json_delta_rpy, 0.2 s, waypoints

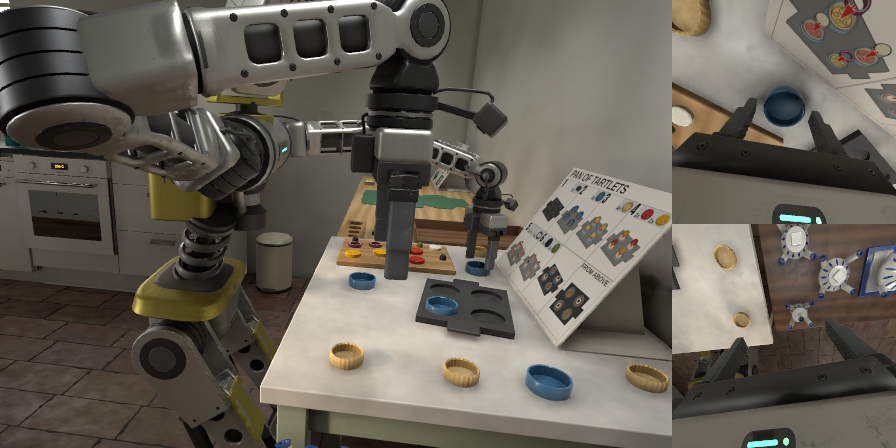R 276 -408 231, 0 0 -100, 0 -100 0, 110. L 577 161 35, 0 0 -100, 26 -97 0, 73. Base. Camera 219 -833 362, 0 97 -25, 100 1 5

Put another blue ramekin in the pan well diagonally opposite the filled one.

{"right": {"position": {"x": -0.1, "y": -0.1, "z": 0.0}}, "left": {"position": {"x": 0.0, "y": 0.0, "z": -9.0}, "rotation": {"roll": 0.0, "pitch": -0.1, "yaw": 0.0}}, "base": {"forward": 0.1, "left": 0.0, "turn_left": 0.0}}
